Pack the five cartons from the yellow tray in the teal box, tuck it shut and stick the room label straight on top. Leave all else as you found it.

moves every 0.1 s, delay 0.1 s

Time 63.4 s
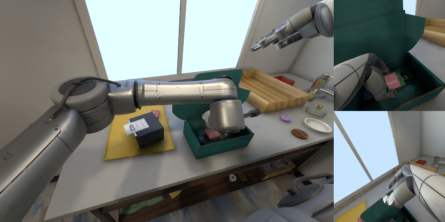C539 R558519350437564543557500582012t515530634i516571635m507547580r489544572e634548302 L550600348536593510526500403029t513481634i517420635m507452568r489453560e452541311 E478538

Lt499493499i500507499
Lt500498500i500502500
Lt500501500i500499500e502494499
hold
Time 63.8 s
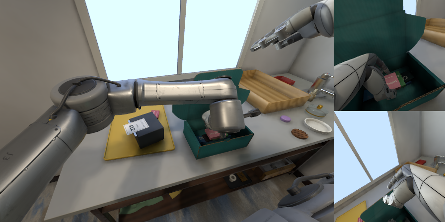C539 R558519350437564543557500582012t515530634i516571635m507547580r489544572e634548302 L549600348536593510526500403030t513482634i517420635m507452568r489453560e452540311 E478538

Lt500501500i500499500
Lt500501500i500499500
Lt499504500i500496500
Lt499506500i500493500m500501505r500502504
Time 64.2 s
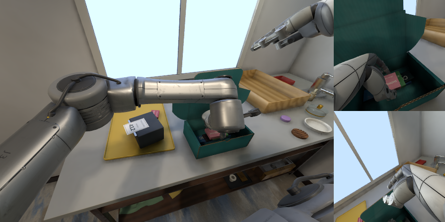C539 R558518350437564543557500582012t515530634i516571635m507547580r489544572e634548302 L549600348536593510526500403033t513483634i517418635m507452568r489453560e452539311 E478538

Lt499504500m500502508r500503507
Lm500502508r500503507
Li499498500m500500507r500501506
Lr500501504
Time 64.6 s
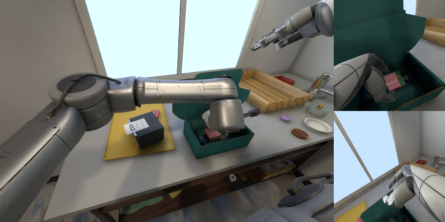C539 R558518350437564543557500582012t515530634i516571635m507547580r489544572e634548302 L549600348536593510526500403039t512488634i517411635m507454576r489456567e452539311 E478538

Lm500499503r500500503
Lr500500502e502495499
hold
L499498499
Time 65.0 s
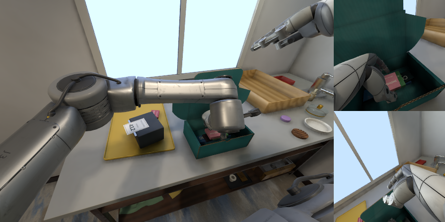C539 R558518350437564543557500582012t515530634i516571635m507547580r489544572e634548302 L550600348536593510526500403040t512488634i516410635m507453580r489456571e453537311 E478538

L499495499
L500483498
L499469497e500478497
L496457494e497462494
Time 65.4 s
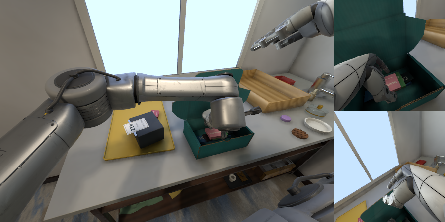C539 R558518350437564543557500582012t515530634i516571635m507547580r489544572e634548302 L550595348536593509526500403040t512488634i516410635m507453580r489456571e452532310 E478538

L487455491500501499500e486463494
L470469487500502497500
L455485484500503496500
L448494484500504496500
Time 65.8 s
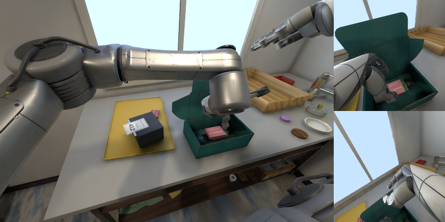C538 R558518350437564543557500582012t515530634i516571635m507547580r489544572e634547303 L541580344539592510524500403040t512488634i516410635m507453580r489456571e438521309 E478538

L447498483500504496500
L447501482499504496500
L446501482499505496500e436517489
L446501484499505495500e432522484
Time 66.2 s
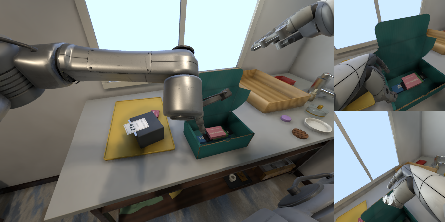C539 R558518350437564543557500582012t515530634i516571635m507547580r489544572e634548302 L522579338544589508519499402040t512488634i516410635m507453580r489456571e419521307 E478538

L445501489500504495500e434521478
L445501495500505495500
L445501503499505495500
L447501514499505495500
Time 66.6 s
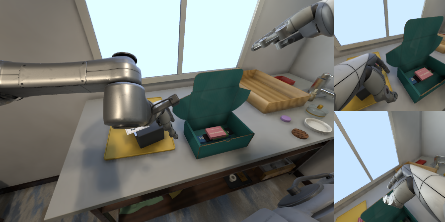C539 R558518350437564543557500582012t515530634i516571635m507547580r489544572e635548302 L500579333551586505513498401040t512488634i516410635m507453580r489456571e391529297 E478538

L451500523500505495500
L457500532500505495500
L463500539500504495500
L469501544500504495500
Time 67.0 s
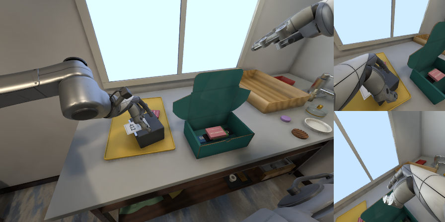C538 R558518350437564543557500582012t515530634i516571635m507547580r489544572e635548303 L479579343557582500505497400040t512488634i516410635m507453580r489456571e371537283 E478538

L473501547501504495500
L475502548501503495500
L478506547501503495500
L486514547501503496500
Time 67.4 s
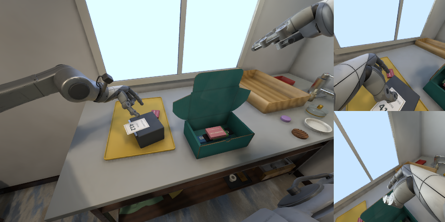C539 R559518350437564543557500582012t515530634i516571635m507547580r489544572e635548302 L467580363563578497499497400040t512488634i516410635m507453580r489456571e369547282 E478538

L495522545501503496500
L505531540501503496500
L512534532501502497500
L514530523501501498500
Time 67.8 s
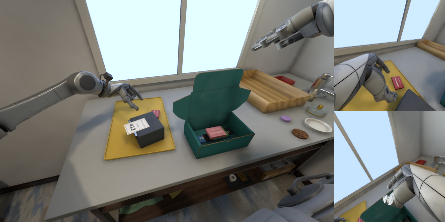C539 R559518350437564543557500582012t515530634i516571635m507547580r489544572e635548302 L465590384568573493493497400040t512488634i516410635m507453580r489456571e382565292 E478538

L513521514
L508511505
L503502499501500500500
L500499498
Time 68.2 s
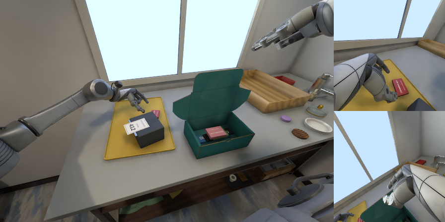C539 R559518350437564543557500582012t515530634i516571635m507547580r489544572e635548302 L469598390569572492492497400040t512488634i516410635m507453580r489456571e387570294 E478538

hold
L503501498t499503500i500496500
L509505498t499505500i500494500
L514510497t499505500
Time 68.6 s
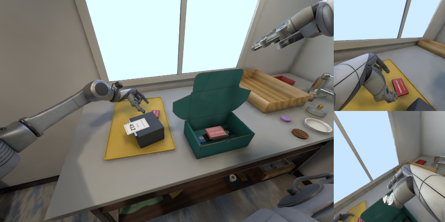C539 R558518350437564543557500582012t515530634i516571635m507547580r489544572e635548302 L470599390569572493492498400043t512489634i516408635m507453580r489456571e387570295 E478538

L517513497
L518514496
L515513497
L511513497
